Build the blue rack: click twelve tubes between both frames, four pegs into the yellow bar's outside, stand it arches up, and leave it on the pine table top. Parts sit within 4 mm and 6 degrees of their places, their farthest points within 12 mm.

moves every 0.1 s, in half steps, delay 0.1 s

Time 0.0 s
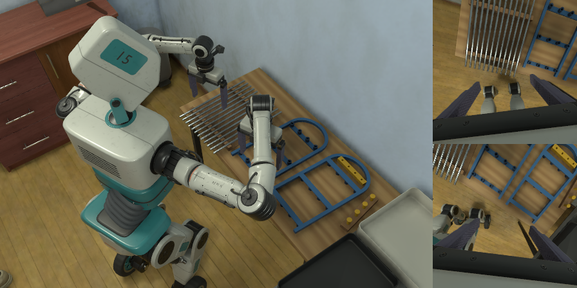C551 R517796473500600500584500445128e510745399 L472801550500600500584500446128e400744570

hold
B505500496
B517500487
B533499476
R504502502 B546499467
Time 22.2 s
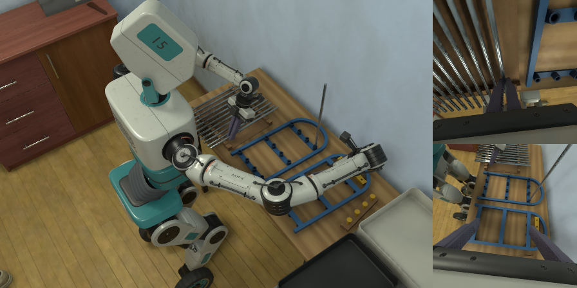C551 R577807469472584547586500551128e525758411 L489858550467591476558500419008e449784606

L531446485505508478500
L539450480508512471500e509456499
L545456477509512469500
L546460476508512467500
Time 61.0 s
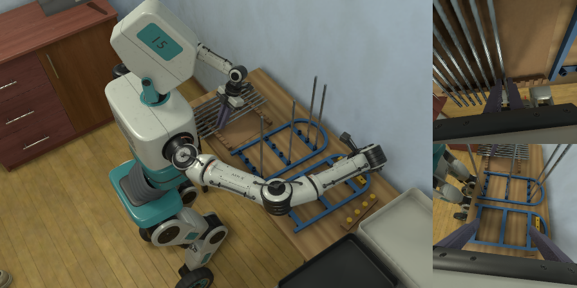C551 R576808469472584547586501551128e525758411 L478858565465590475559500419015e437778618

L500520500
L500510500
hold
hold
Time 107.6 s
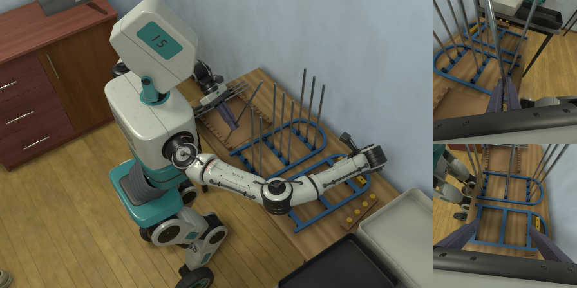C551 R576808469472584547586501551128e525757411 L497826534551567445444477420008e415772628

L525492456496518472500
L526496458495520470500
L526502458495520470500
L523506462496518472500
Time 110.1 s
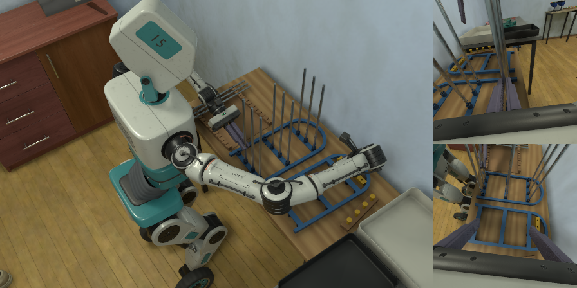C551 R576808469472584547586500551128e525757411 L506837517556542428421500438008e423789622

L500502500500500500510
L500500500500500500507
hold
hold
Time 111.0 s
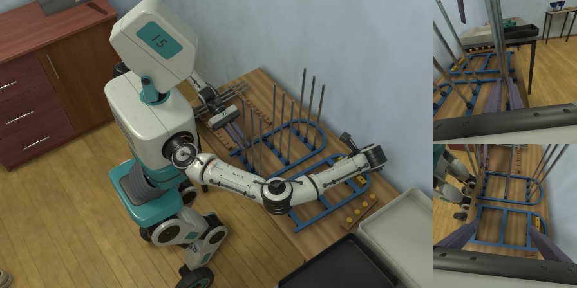C551 R576808469472584547586501551128e525757411 L506837518556542428421500439015e422788623

L469506545502490515500
L470508547504484521500
L475510546504480528500
L478512544505480530500
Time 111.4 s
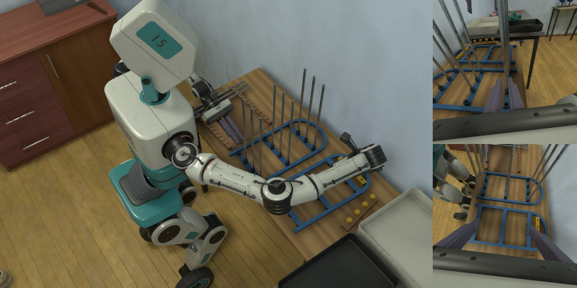C551 R576808469472584547586501551128e525757411 L499838528557549434427493432015e413785627

L480512543505480530500e486474508
L477512543505478530500
L477512543506478532500
L477510543505480530500
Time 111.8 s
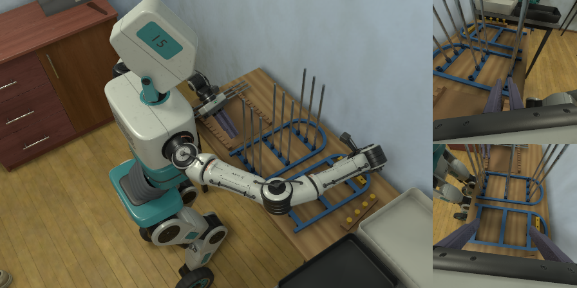C551 R576808469472584547586501551128e525757411 L494841538553564445442480421015e409780629

L474510542505480530500
L474510542505480530500
L475510544505480530500
L475510544505478530500
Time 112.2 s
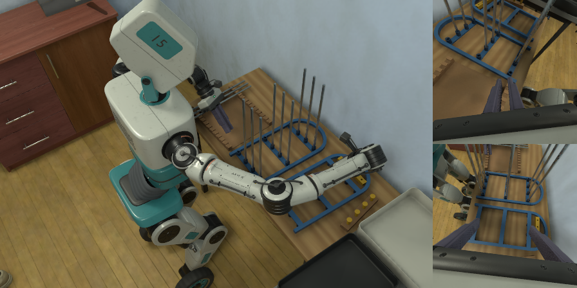C551 R576808469472584547586501551128e525757411 L489843547545577455461471412015e407775630

L474510542505478530500e503478501
L474510542503480531500e506474501
L474510542503480531500e506480499
L474510542505478530500
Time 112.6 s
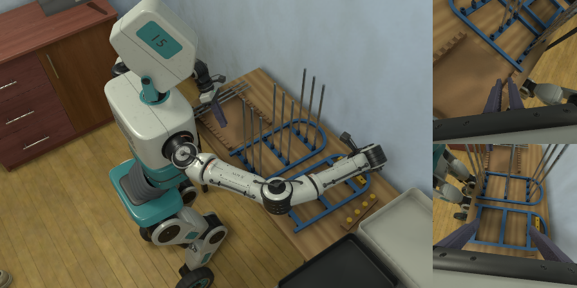C551 R576808469472584547586500551128e525757411 L483845557532587464484467407015e406770630

L473508540505478530500
L472510541506480532500
L474506542505480530500
L472506541505480530500
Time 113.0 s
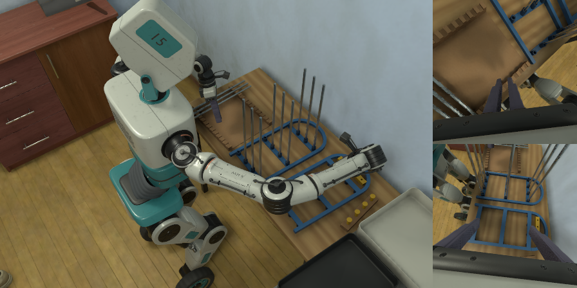C551 R576808469472584547586501551128e525756411 L477847566516594471507469405015e408768630

L470508540505480530500
L472508539505480530500
L472506539505478530500
L470504540505478530500
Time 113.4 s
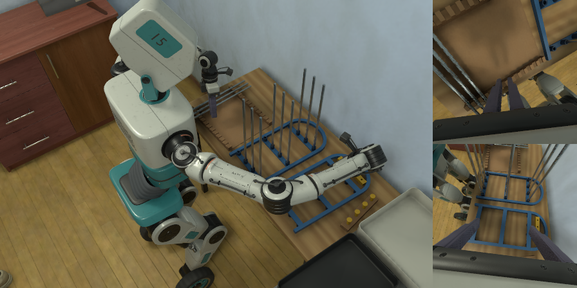C551 R576808469472584547586501551128e525756411 L471848575498597475528476407015e409767630

L472504541506480532500
L473504540506480532500e520492497
Re498502501 L474506537505480530500e517492497
L475510532504482526500
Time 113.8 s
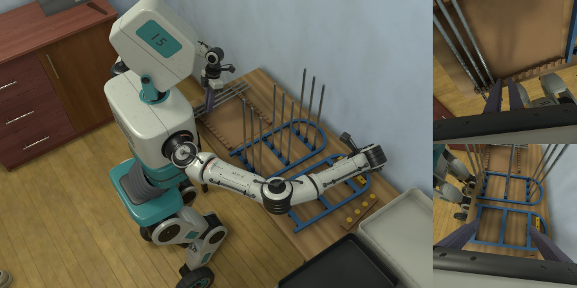C551 R576808469472584547586501551128e525756411 L464849584479595476548489413015e412766629

L479512527504486521500
L486514518502492515500
L494514509501496506500
L499508503501498502500
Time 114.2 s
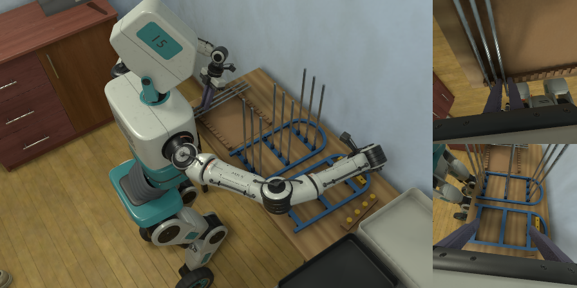C551 R576808469472584547586501551128e525756411 L460852590466591475558499418015e415767629

L500504500
hold
L500500500
L500500500
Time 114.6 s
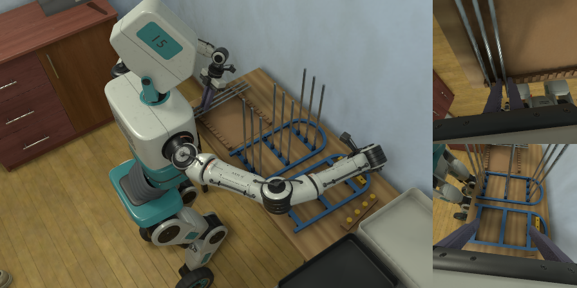C551 R576808469472584547586501551128e525756411 L460853590466591475559500419015e415767628

L500508500
L500520500
L500532500
L500536500
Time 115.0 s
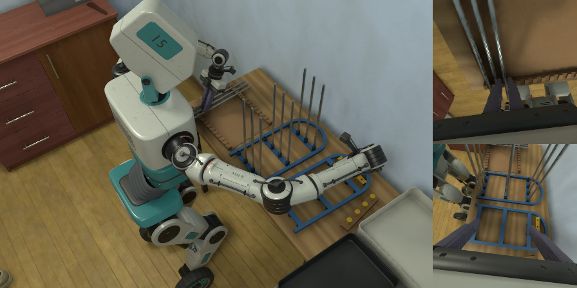C551 R576808469472584547586501551128e525756411 L460856590466591475559500419015e416768628

L500530500
L500520500
hold
hold
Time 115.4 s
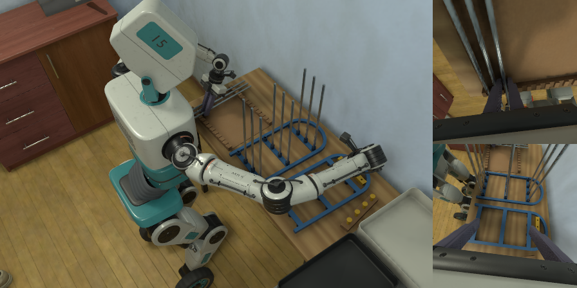C551 R576808469472584547586501551128e525756411 L460862590466591475558500419015e417772628

L500500500500500500485
hold
hold
hold
hold
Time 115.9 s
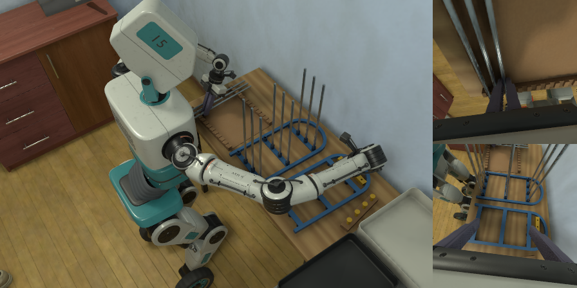C551 R576808469472584547586501551128e525756411 L460862590466591475558500419008e417772628

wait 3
L500488500
L504474500501500497500
L515458498502502492500
L529448494504506488500e499466503
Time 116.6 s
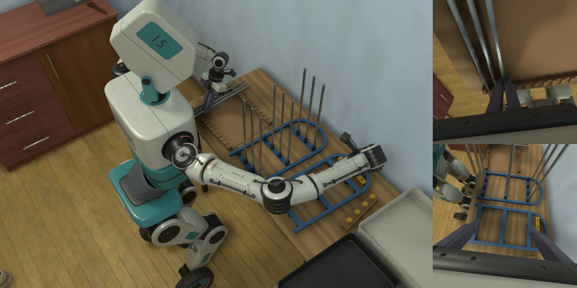C551 R576808469472584547586501551128e525756411 L460858590467591476558499419008e416771628

L547446492506508480500
L564450489508510471500
L570456487509512469500
L571460486508512467500
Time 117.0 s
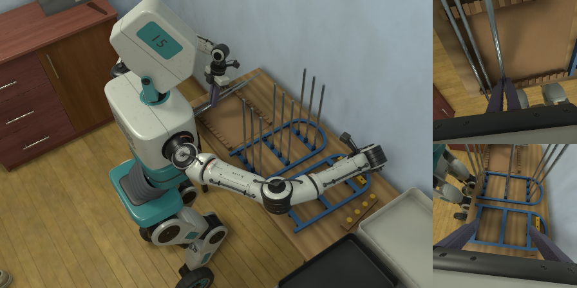C551 R576808469472584547586501551128e525756411 L472846588482597483552494415008e416764628

L573464485509512466500
L576468486509512466500
L575472484509512466500
L576474486509510466500e513486494
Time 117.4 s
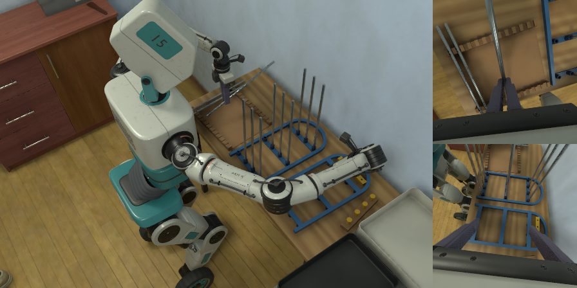C551 R576808469472584547586501551128e525756411 L488839585506599490541488410008e419760627

L576478486509510466500
L575480484509512466500
L575480484509512466500
L577480483509510466500
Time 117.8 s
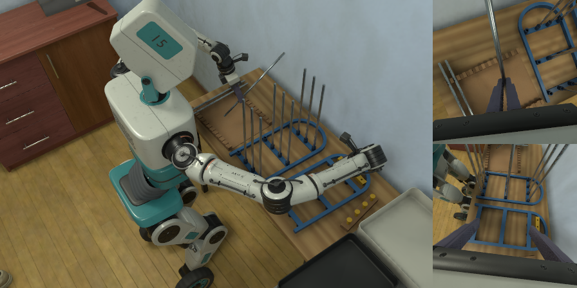C551 R576808469472584547586501551128e525756411 L505834581531595496530486406008e422759626

L577480483509510466500
L575480481509512466500
L574480482509510466500e521508492
Re501506502 L574480482509510466500e525508491
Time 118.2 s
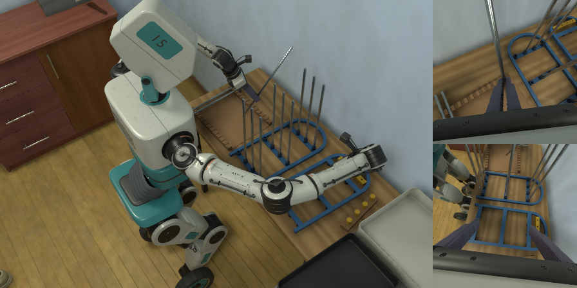C551 R576808469472584547586501551128e525756411 L522829577554584499518487403008e427760624

L575482481510510468500
L574484480510510468500
L574486480511510465500
L573490481511512465500
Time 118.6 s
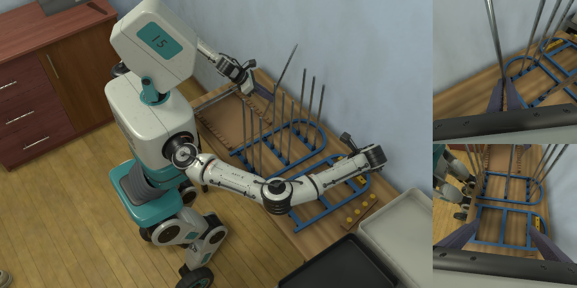C551 R576808469472584547586501551128e525757411 L539826573573568500508492401008e433764621

L572496479509510466500
L568504477508510467500
L554514481507508474500
L538520488506506480500e513550480
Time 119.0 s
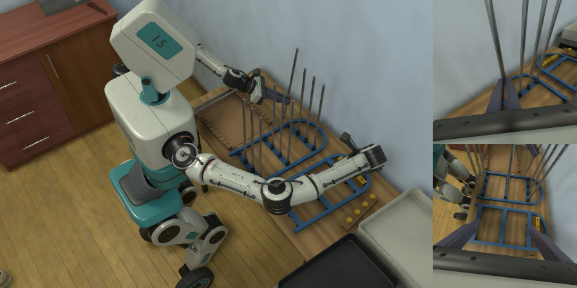C551 R576808469472584547586501551128e525757411 L554826568587549497498498400008e438776617

L519520493
L506518499
hold
hold
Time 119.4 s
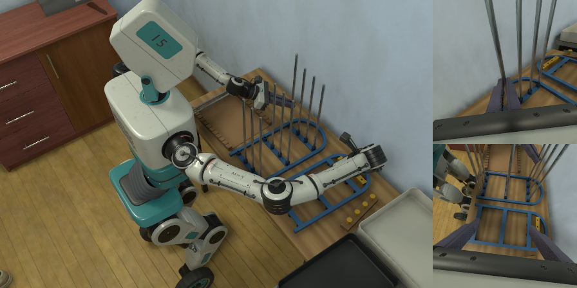C551 R576808469472584547586501551128e525756411 L558830567590543497496500400008e440783614

hold
L500504500
L500510500
L499518498501500497500
L499522498
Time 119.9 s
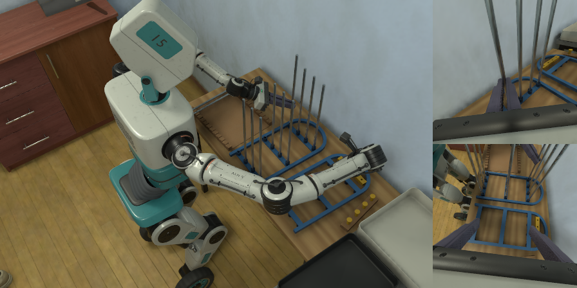C551 R576808469472584547586501551128e525756411 L558831567590543497496500400008e440784614

L500526500500500500500
L500528500
L498530501499500503500
L497528502500500504500
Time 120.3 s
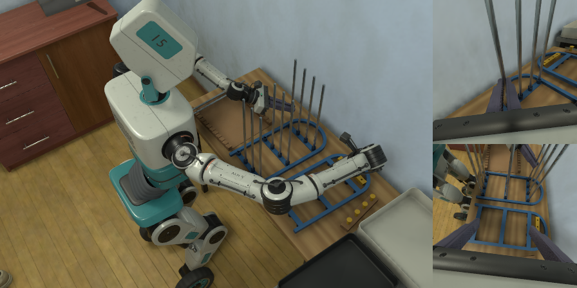C551 R576808469472584547586501551128e525756411 L558836566591542497496500400008e439789613

L495526503500500507500e505500497
L495530503e506496499
L494530501
hold
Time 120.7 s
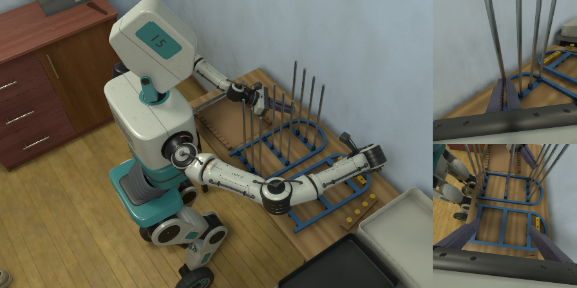C551 R576808469472584547586500551128e525757411 L558838566590542496496500400008e440789613

hold
L498516501500500504500
L500502500500500500510
L500500500500500500507
hold
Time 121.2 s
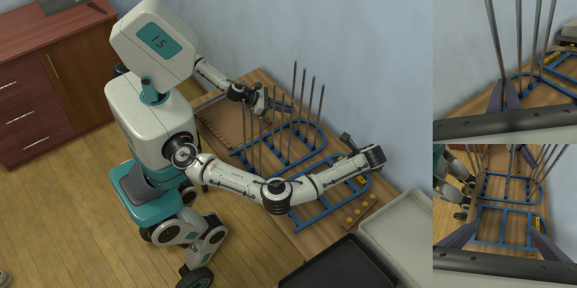C551 R576808469472584547586501551128e525757411 L558838566591542496496500400008e439789613

hold
hold
hold
hold
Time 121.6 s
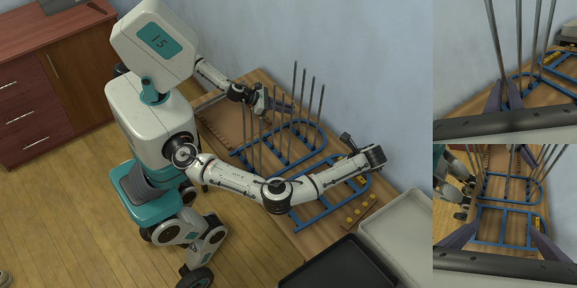C551 R576808469472584547586501551128e525757411 L558838566590542496496500400015e440789613

hold
L484500501
L467500504499500503500
L447504509496496509500
L431508515494494518500e470470528
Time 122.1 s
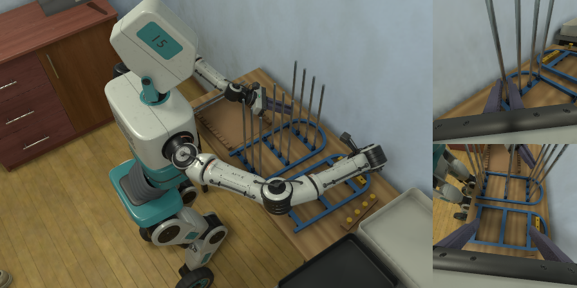C551 R576808469472584547586501551128e525757411 L555838567590543496496500400015e437789615

L427512519493492526500e475456528
L428514524491490531500e480448524
L428516524489488535500
L429514526490488537500
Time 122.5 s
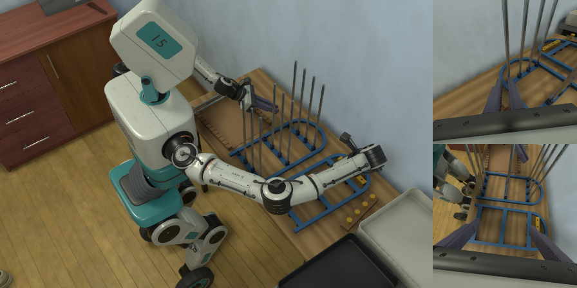C551 R576808469472584547586501551128e525757411 L539840571581558499503494400015e431781621

L426514525490488537500
L426514525490488537500
L426514525490488537500e480458513
L426514525489488535500
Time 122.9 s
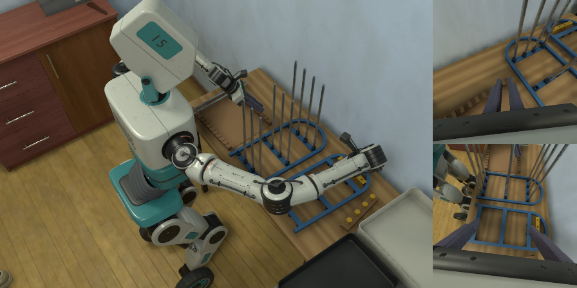C551 R576808469472584547586501551128e525757411 L523843576563578500515489402015e426771624

L426512525489488535500
L427510522490488537500
L427510522492488536500
L427510522489488535500
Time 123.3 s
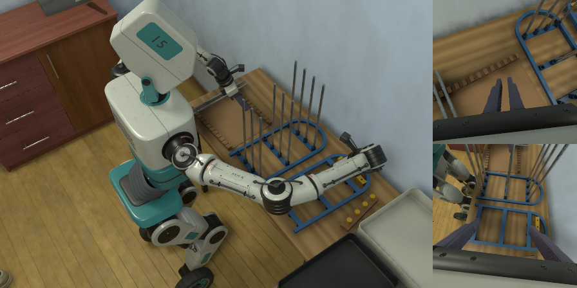C551 R576808469472584547586500551128e525757411 L506846581540592498527486405015e421766627

L426508520489488535500e483486506
Re503500501 L426508520491488534500
L427510519491488534500e488496503
L426510520490488537500e486498504
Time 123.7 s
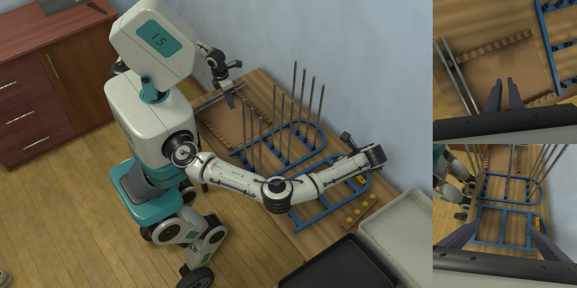C551 R576808469472584547586500551128e525756411 L489847586515599493539487409015e416764628

L427504522489488535500e489494502
L423506520489488535500e488504503
L426504520491490534500e488506503
L427506519491490534500
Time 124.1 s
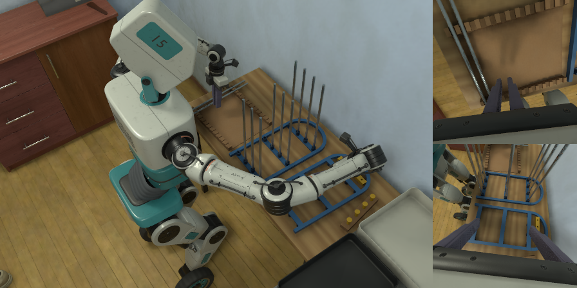C551 R576808469472584547586501551128e525757411 L473849591490598485550492414015e413764629

L435510517491490531500
L446512515493492526500
L466514509496494517500
L483514503498498508500
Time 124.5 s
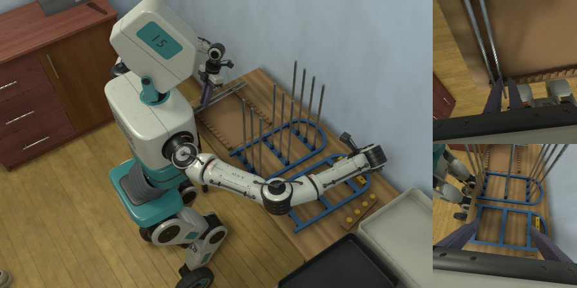C551 R576808469472584547586501551128e525757411 L458851594469592477557498418015e410766630

L494510501
hold
hold
hold
L500500500
